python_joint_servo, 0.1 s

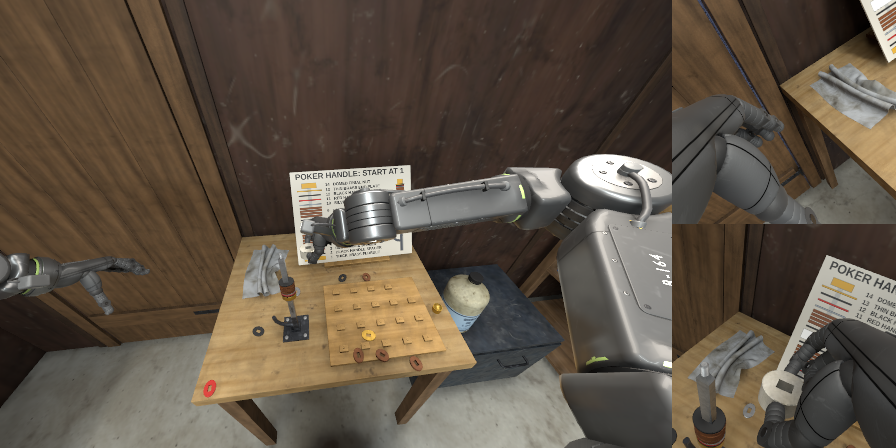R joints 107 43 -103 127 58 -57 106, 479 -27 276, 2 45 -89, 100 0 3, 14, tips 14 20 91, 14 56 91, 6 38 52, -8 35 47, -18 35 43. L joints 110 78 -120 94 117 -44 -6, 521 370 202, -9 -33 -94, -97 26 0, 81, tips 13 10 103, 18 -89 104, 3 -90 105, -11 -90 102, -24 -88 86. Torso joints 718. Base. Camera 138 -16 620, 76 -16 -62, -21 -98 0
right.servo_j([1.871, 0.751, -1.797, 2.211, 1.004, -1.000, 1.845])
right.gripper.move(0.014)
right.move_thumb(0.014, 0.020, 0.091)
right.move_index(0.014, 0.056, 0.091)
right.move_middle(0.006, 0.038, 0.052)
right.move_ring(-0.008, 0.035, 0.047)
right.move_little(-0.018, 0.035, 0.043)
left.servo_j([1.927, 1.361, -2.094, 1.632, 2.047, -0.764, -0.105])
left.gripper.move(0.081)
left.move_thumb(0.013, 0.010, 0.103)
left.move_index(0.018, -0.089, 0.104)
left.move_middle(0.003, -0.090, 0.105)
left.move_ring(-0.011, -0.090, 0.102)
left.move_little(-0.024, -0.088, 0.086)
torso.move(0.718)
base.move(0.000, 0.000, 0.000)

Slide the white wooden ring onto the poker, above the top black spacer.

right.servo_j([1.971, 0.665, -1.756, 2.245, 1.080, -1.136, 2.001])
right.gripper.move(0.000)
right.move_thumb(0.014, 0.027, 0.088)
right.move_index(0.015, 0.048, 0.088)
right.move_ring(-0.009, 0.035, 0.047)
right.move_little(-0.018, 0.035, 0.042)
left.servo_j([1.922, 1.360, -2.095, 1.631, 2.049, -0.759, -0.108])
torso.move(0.719)
